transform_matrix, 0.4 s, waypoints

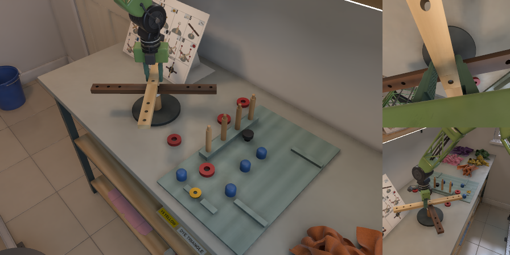R 795 252 112, -1 1 -100, 92 -40 -1, 35. Base. Camera 596 -678 773, 24 68 -69, 93 -35 -2
matrix: 0.398 0.917 -0.006 0.795 0.917 -0.398 0.006 0.252 0.003 -0.007 -1.000 0.112; gripper: 0.035
base: 0.000 0.000 0.000

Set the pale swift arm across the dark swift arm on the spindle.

matrix: 0.398 0.917 -0.007 0.795 0.917 -0.398 0.004 0.252 0.001 -0.007 -1.000 0.101; gripper: 0.027
